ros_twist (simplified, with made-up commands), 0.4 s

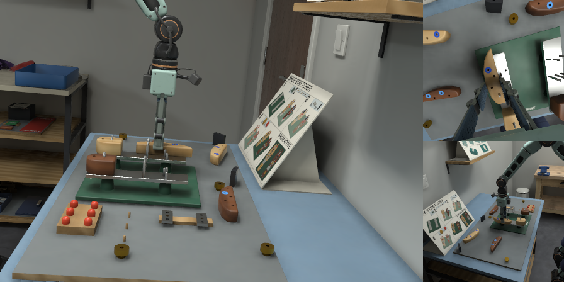R 530 102 901, 0 -1 -100, 0 -100 1, 36. Base. Camera 535 -1138 1229, 10 96 -25, 99 -8 10

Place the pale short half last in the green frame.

twist: {linear: {x: 0.000, y: 0.000, z: 0.000}, angular: {x: 0.00, y: 0.00, z: 0.00}}
gripper: {position: 0.046}
cmd_vel: {linear: {x: 0.000, y: 0.000}, angular: {z: 0.000}}
